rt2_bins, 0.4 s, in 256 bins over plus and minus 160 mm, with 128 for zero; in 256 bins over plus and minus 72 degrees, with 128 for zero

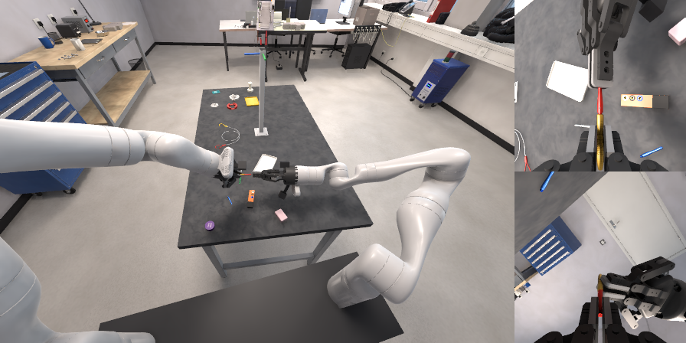R 467 -131 160, 27 96 -1, -77 22 60, 3. L 477 -51 180, 33 -51 -79, -84 22 -49, 6. Camera 20 -19 704, 64 -16 -75, -24 -97 0

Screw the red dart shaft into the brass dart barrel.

0 128 128 128 142 176 131 255 128 128 128 128 128 128 255
